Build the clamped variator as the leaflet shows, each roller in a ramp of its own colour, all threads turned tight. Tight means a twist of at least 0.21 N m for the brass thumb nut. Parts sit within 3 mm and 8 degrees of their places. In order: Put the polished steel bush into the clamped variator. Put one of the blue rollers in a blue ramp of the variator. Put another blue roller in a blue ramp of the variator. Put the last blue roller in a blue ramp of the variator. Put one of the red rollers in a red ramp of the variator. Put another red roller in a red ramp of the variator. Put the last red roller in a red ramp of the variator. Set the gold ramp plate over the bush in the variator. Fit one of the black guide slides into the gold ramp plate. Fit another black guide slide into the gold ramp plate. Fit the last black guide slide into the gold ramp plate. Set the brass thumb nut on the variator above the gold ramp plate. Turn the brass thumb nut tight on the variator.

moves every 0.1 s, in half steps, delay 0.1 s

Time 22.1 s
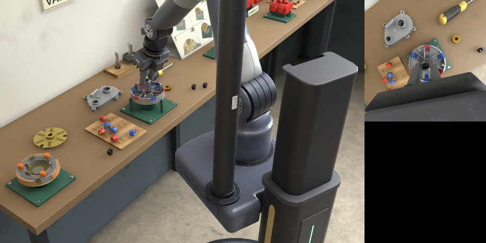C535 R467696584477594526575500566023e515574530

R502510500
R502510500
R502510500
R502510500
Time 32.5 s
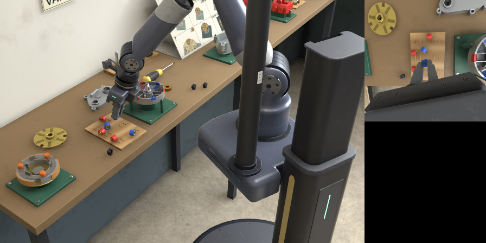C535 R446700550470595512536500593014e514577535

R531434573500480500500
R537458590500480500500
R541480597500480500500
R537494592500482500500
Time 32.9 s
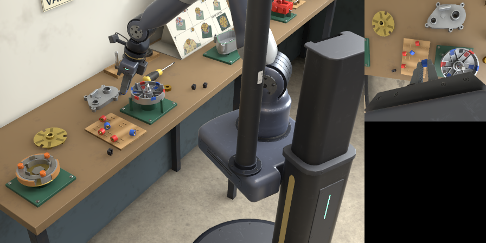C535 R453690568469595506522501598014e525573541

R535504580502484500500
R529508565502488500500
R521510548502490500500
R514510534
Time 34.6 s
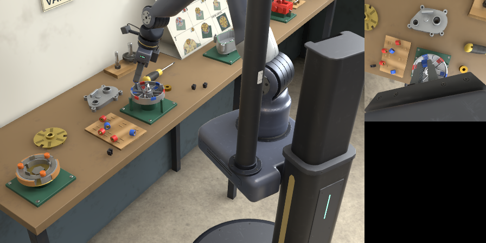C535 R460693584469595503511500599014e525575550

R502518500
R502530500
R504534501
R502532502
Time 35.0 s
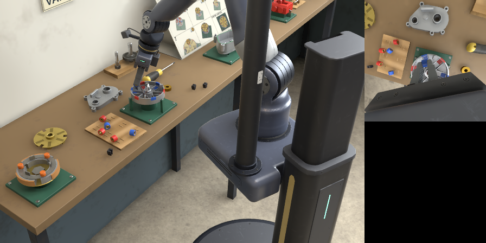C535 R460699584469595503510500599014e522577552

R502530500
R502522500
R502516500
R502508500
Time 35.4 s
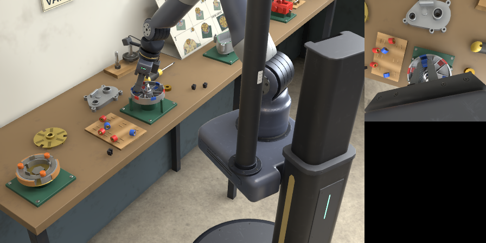C535 R460704585469595503511500599014e519579555

R502502500
R502500500
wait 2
R502498500500500500510
R502498500500502500504
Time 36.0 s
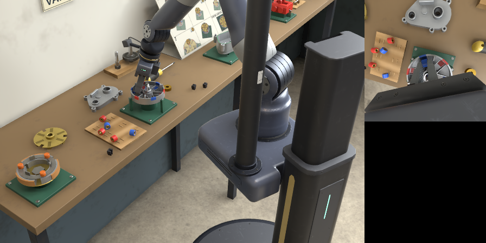C535 R460705584469595503511500599014e518579555

hold
hold
R502488502
R502466500
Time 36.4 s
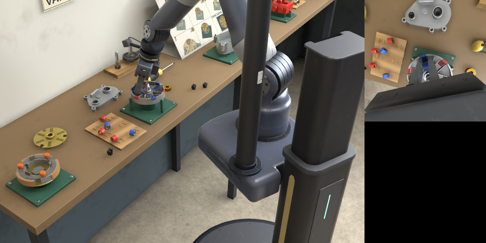C535 R460704584469595503511500599018e519579554

R493452487500496500507
R477452464500488500500
R459464437500480500500
R446484414500474500500
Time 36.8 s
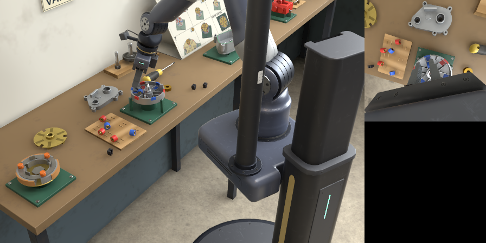C535 R456695579469595502506500600025e522576548

R439508405500470502500
R443532412498468502500
R453548429498470502500
R466556448498476502500
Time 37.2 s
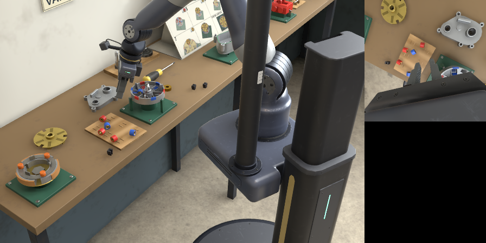C535 R444699560469595495483500599025e512580544

R480552466498482502500
R489542480498486502500
R495528489500490502500
hold
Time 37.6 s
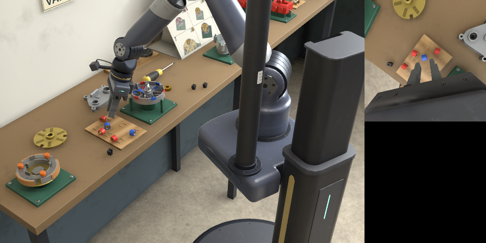C535 R440709553469595490471500596025e504585544

hold
R502498500
hold
R498504500500502500500
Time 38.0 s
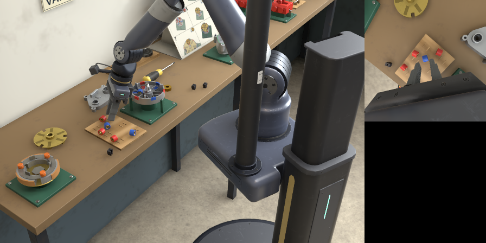C535 R439710553469594490470500595025e504585544

R496516499
R493524497498504500500
R493526495
R495522497500502500500
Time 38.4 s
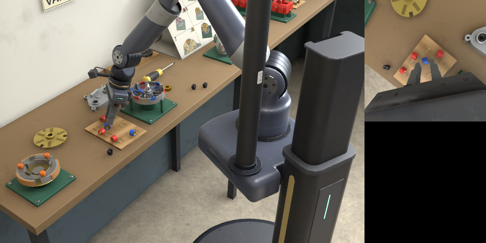C535 R438715553468594490472500596025e500588545

R498516498500502500500
R498508500
hold
R502500500
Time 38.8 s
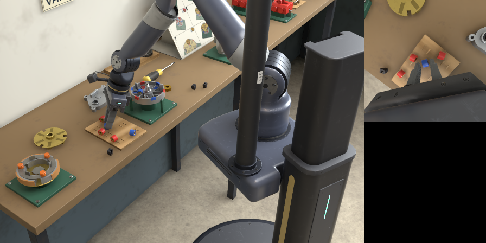C535 R437717552468594491473500596025e498590545

R502498500500500500475
hold
hold
hold
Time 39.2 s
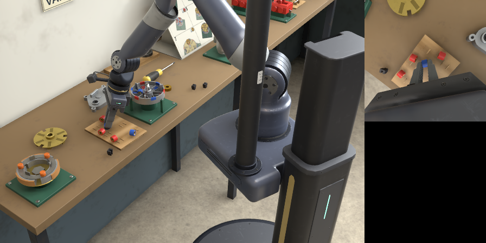C535 R437717552469594491473501596014e498590545

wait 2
R509476504502500502500
R518452508506496501500
R524428515514490499500
R526414525522482497500
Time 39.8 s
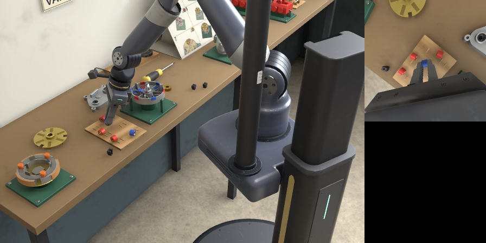C535 R439711554468595493470497595014e506584543

R536406539530474497500
R548410557534468496500
R564442576529466491500
R580474589520466487500
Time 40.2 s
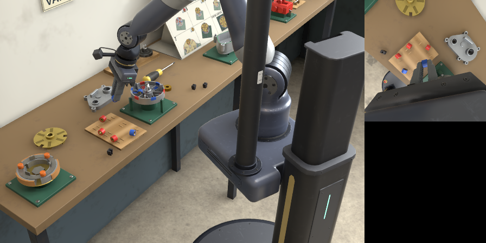C535 R447692563470595507451478584014e522574541

R583494588506468482500
R585502583496468474500
R576506573490470474500
R563508560488474476500
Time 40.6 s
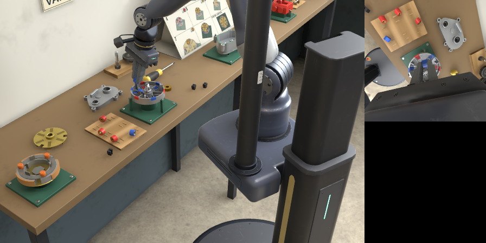C535 R464690582483598504429485569014e526574548

R546512541489480480500
R530514526491486486500
R517510511
R507502503500498498500
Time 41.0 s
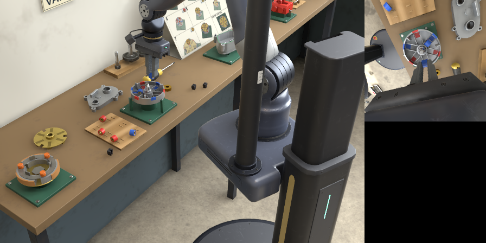C535 R473693590496600495420499559014e524577554

hold
hold
R500512500
R500526498
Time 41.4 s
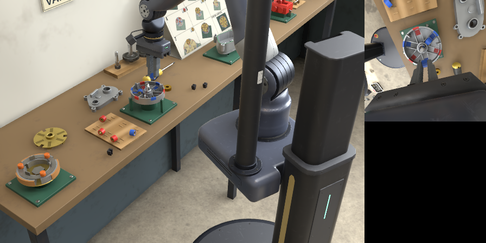C535 R473693590496600495419500559014e523577555

R500534498
R500534500
R502532500
R502526500
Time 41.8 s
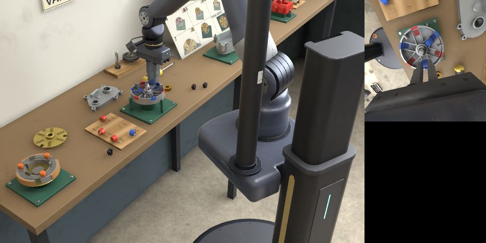C535 R473701590496600495419500559014e520580558

R502520500
R502512500
R502506500
hold
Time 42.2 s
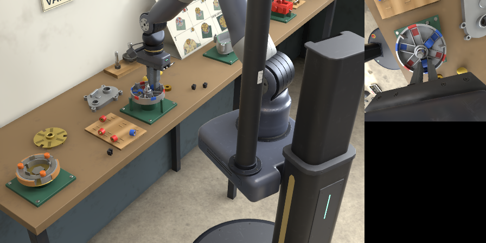C535 R473705590496600495419500559014e518581559

hold
hold
R502500500500500500510
R502500500500500500504
hold
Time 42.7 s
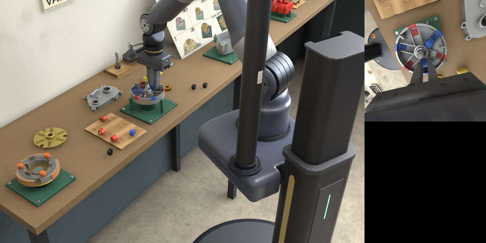C535 R473705590496600495419500559018e518581559

R504498499
R502486500
R502466500
R497454486500498500507
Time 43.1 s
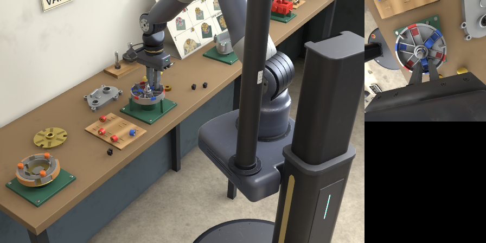C535 R473703590496600495419500559018e520580558

R489452461498494500500
R481464433496488501500
R473480408496484501500
R466496397496484501500
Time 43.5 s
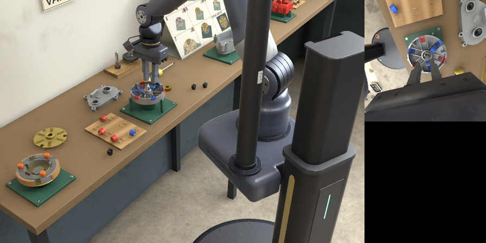C535 R470695579496600494416500554025e522576549

R465504393497482503500
R468518396495480503500
R470534404495480503500
R474548422495482503500
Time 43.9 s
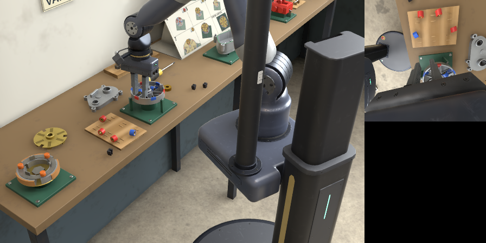C535 R462697557496599491409500542025e517576542

R482554440495484503500
R489548461497488503500
R492540475498492502500
R497526486498496500500
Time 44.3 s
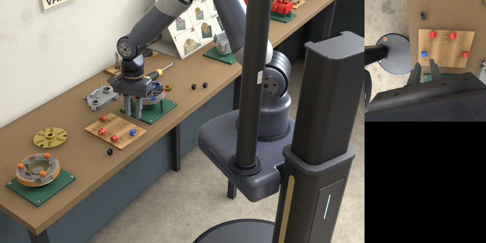C535 R459708545496599488405500532025e508581540

R501510496498498500500
hold
hold
hold
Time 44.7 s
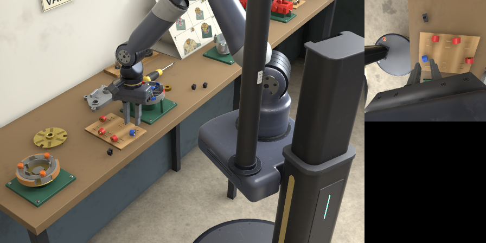C535 R458710544496599487405500530025e507582540

R502510498
R501522496498502500500
R501528496
R502524498498502500500
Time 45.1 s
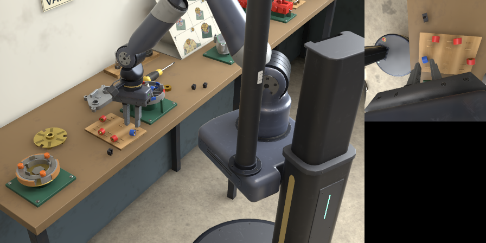C535 R458713543496599486405500531025e504584541

R502518498498502502500
R502512498
R502506498
hold
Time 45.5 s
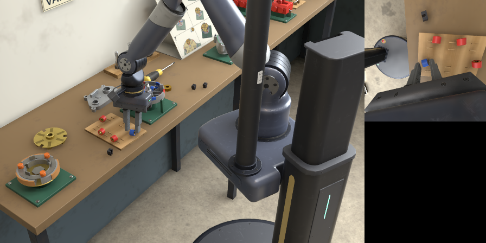C535 R458717543495599485405500532025e502586541

hold
R502498502500500500475
hold
hold
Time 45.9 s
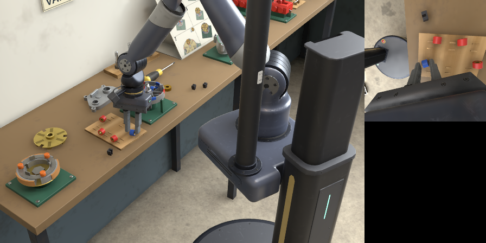C535 R458717543495599486405500532015e502586541

hold
hold
hold
R503476503500506500500
R506454507500512498500
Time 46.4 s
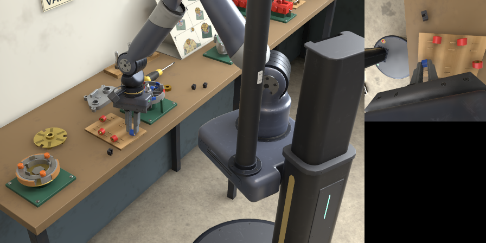C535 R458715543495599486406500534014e504585541

R507450511503524497500
R507460511505540497500
R507464511505550497500
R507460515505556497500
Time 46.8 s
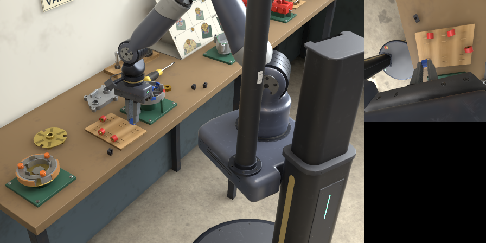C535 R459707545494599489415500553014e510580540

R507458515507558496500
R505460513508558498500
R505460513506558501500
R507460515506560501500
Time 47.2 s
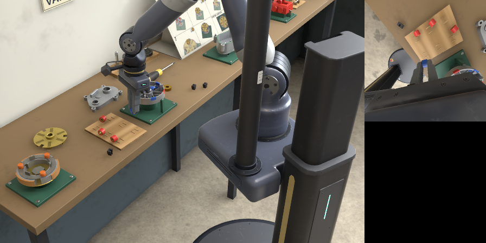C535 R460699548493600498446498584014e517576537

R510466518504558501500
R511472522505558503500
R513478530505558505500
R516486533506558507500
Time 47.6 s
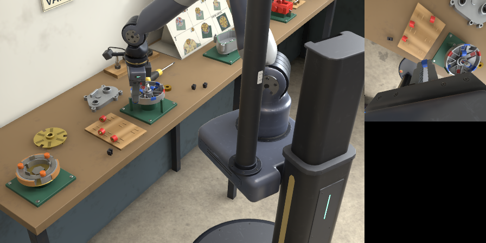C535 R462691553491599506492493599014e525572535

R519494537506558507500
R519498541506558507500
R519498541506558509500
R519498541505558511500
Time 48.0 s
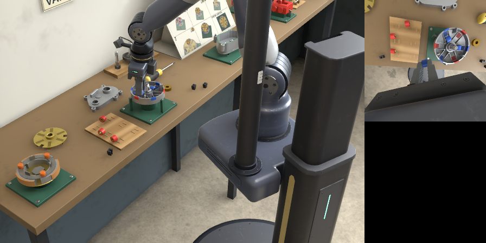C535 R465691562490598514535490593014e527571536

R519498541505558513500
R519498541505556513500
R519500539505556513500
R518504535503554514500
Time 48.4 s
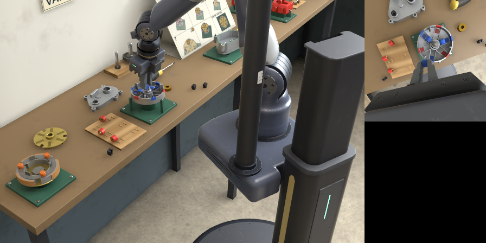C535 R469690569488597521568492573014e529571537

R515508529503546514500
R511508522503540512500
R507508515502530510500
R504508509502520508500
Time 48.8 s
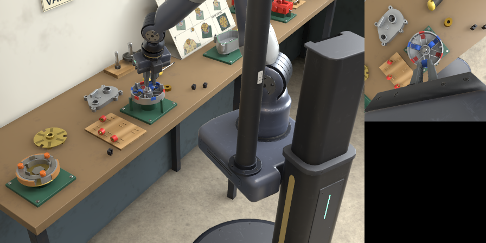C535 R471692575487595528589499545014e529571539

R503506503501510504500
R502502502
hold
hold
R502512500
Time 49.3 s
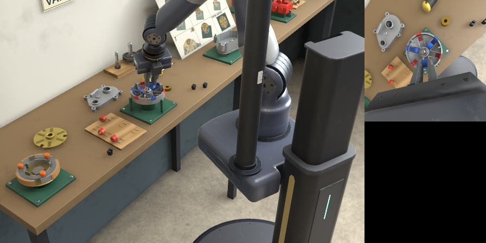C535 R471693576487595529591500541014e528571539

R502524500
R502532500
R500534500
R500534500
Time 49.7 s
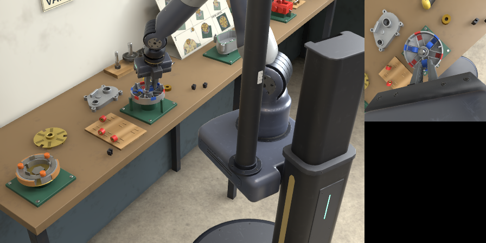C535 R472699576487595529591500541014e523574541

R502526500
R502520500
R502514502
hold
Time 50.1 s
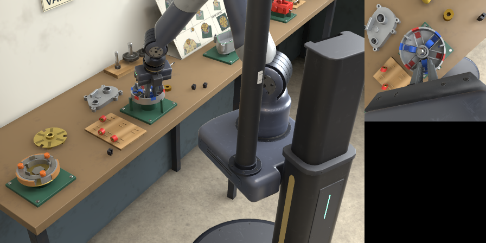C535 R471705576487595529591500541014e519576543

R502500500
hold
hold
R502498502500500500510
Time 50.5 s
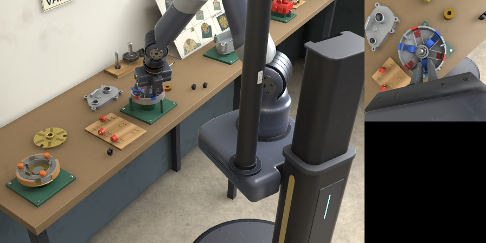C535 R471705576487595529591500541014e519576543

R502498502500500500504
R502500500
hold
R498500498500500500500
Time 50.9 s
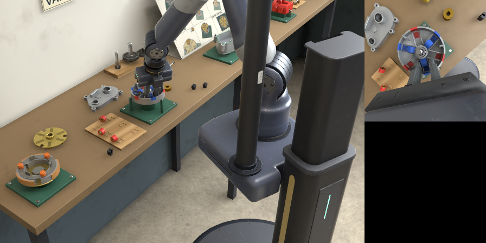C535 R472705576487595529591500541023e519576543

hold
hold
hold
R502496500
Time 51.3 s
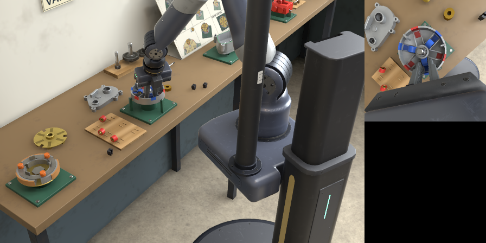C535 R471705576487595529591500541018e518576543

R504476499
R501456496500500500507
R488452476500494500500
R471458453500488500500
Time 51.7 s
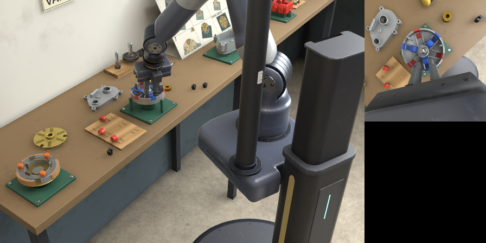C535 R470698574487595529591500542025e524573540

R455472426500482500500
R446488408498478500500
R443500402498474500500
R441510403500472500500
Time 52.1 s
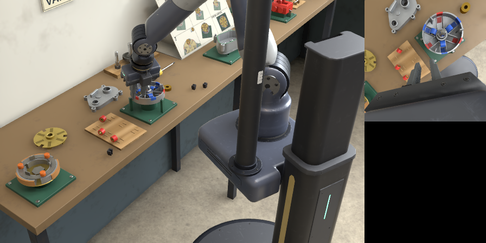C535 R459694556483595526583500556025e522573532

R444528406500472500500
R451544419498474502500
R461554435498476502500
R473554455500480502500
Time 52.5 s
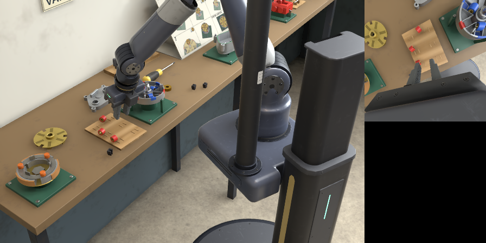C535 R449703538478595522570500571025e511578526

R484544473500486502500
R492534483500492502500
R497518495500496500500
R500506500
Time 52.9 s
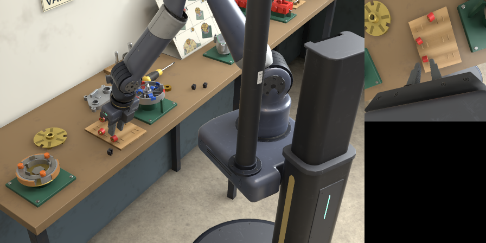C535 R446711533476595521565499576025e505583524

R502500502
hold
R502500502
R498510502498502500500
R495520505498506500500
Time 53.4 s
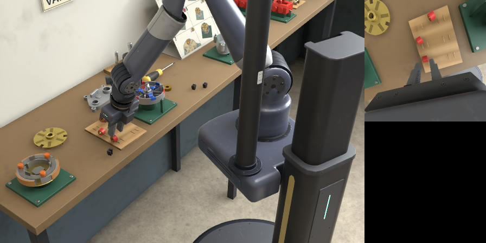C535 R446711533476595521565500576025e504583524

R494524508500508500500
R495524507500506502500
R497520505500504502500
R499514504500504500500
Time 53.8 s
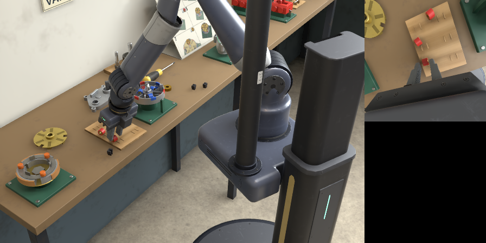C535 R444717535476595522569500573025e499587524

hold
hold
R502498500500500500475
hold
hold
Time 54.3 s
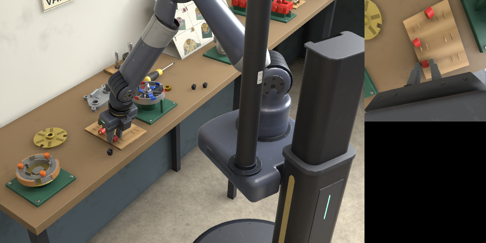C535 R444718535477595522570500572025e498588524

hold
hold
hold
hold
hold
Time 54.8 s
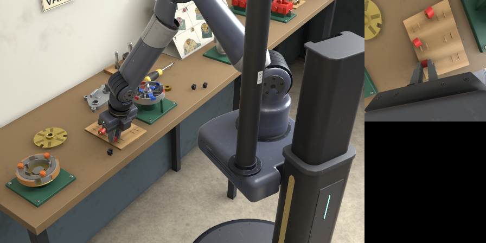C535 R444718535477595522570500572014e498588524

hold
hold
R506478499498500500500
R512452497497502503500
R514430507491504504500
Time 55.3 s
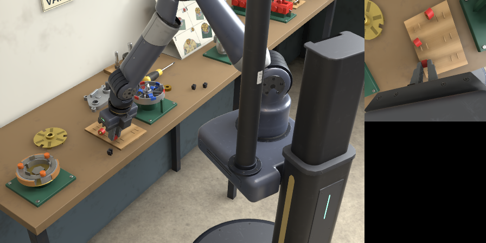C535 R445715535477595521570501572014e500586524

R512418518485508507500
R517410537481512508500
R523414554481514508500
R528438580487514507500
